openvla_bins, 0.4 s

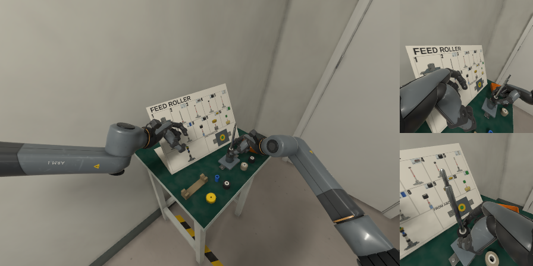R 144 75 695, -68 51 53, 25 -52 82, 13, tips 18 25 123, 25 65 125, 6 45 63, -14 43 56. L -51 30 571, 75 48 46, 8 63 -77, 24, tips 17 -18 108, 26 -74 109, 6 -44 75, -13 -40 67. Base. Head 7 39. Camera 573, 0 -78 -63

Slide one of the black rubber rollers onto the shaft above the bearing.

128 129 129 128 128 128 33 126 119 130 129 137 130 128 128 128 128 128 128 128 128 128 128 128 128 65 128 128 128 128 128 128 128 128 128 128 128 128 128 128 128 128 128
